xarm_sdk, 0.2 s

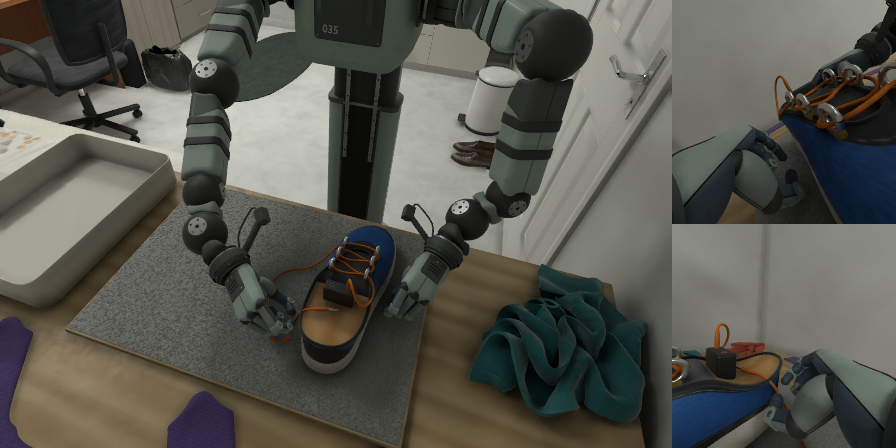R 661 88 68, -5 82 -57, 88 31 36, 8, tips 14 25 90, 15 54 92, 5 37 62, -8 34 56. L 576 215 36, 37 -44 -82, -91 4 -42, 7, tips 15 -25 91, 15 -54 92, 5 -36 62, -8 -34 55. Base. Camera 939 224 582, -68 -19 -71, -30 95 3
right.set_servo_cartesian([661.0, 87.7, 67.6, 147.6, -47.3, 134.4])
right.set_gripper_position(80)
right.move_thumb(14.0, 25.1, 90.4)
right.move_index(14.6, 53.8, 91.8)
right.move_middle(5.1, 36.8, 62.5)
right.move_ring(-8.2, 34.0, 55.7)
left.set_servo_cartesian([575.8, 214.6, 35.8, -152.8, -22.3, -103.6])
left.set_gripper_position(75)
left.move_thumb(14.8, -25.2, 90.6)
left.move_index(14.6, -53.5, 91.8)
left.move_middle(5.4, -36.4, 62.1)
left.move_ring(-8.1, -33.7, 55.2)
base.move(0.0, 0.0, 0.0)

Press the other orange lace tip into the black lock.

right.set_servo_cartesian([661.4, 91.0, 66.8, 147.6, -47.3, 134.4])
right.set_gripper_position(78)
right.move_thumb(14.1, 25.2, 90.4)
right.move_index(14.4, 53.4, 91.7)
right.move_middle(5.1, 36.8, 62.6)
right.move_ring(-8.2, 34.0, 55.2)
left.set_servo_cartesian([575.8, 214.7, 35.9, -152.8, -22.3, -103.6])
left.set_gripper_position(72)
left.move_thumb(14.7, -25.1, 90.6)
left.move_index(15.4, -53.9, 91.7)
left.move_middle(5.4, -36.4, 62.3)
left.move_ring(-8.1, -33.7, 54.9)
base.move(0.1, 0.0, 0.0)
